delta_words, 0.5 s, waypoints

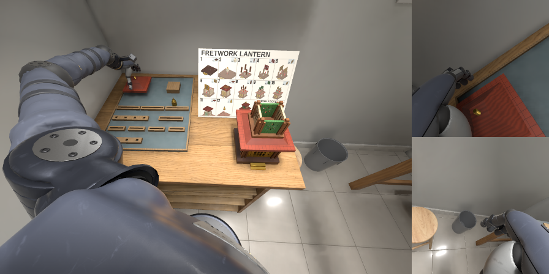R 512 236 155, 0 100 0, 57 0 82, 96, tips 15 -12 123, 21 106 124, 4 106 125, -13 107 122, -28 104 102. L -384 519 727, 5 100 2, -2 2 -100, 96, tips 15 32 111, 21 -125 111, 4 -126 113, -12 -125 109, -29 -121 88. Base. Head 35 56. Camera 591, 0 83 56, 100 0 0

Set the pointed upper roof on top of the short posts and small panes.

R right 1t500500500 L right 4 down 16 away 2 cw 1t500500500i500499500m500500500r500500501l500500500 B500500500 E499500
